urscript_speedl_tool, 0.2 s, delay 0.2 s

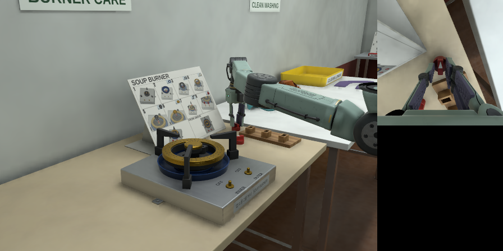R 203 441 1405, 0 100 0, 92 0 38, 25. Base. Camera 479, 0 31 95, 100 1 0

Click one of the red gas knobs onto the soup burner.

speedl(in_tool([0.000, 0.001, 0.002, 0.00, 0.00, -0.04]), a=5)
rq_move(255)
set_base([0.000, 0.000, 0.00])
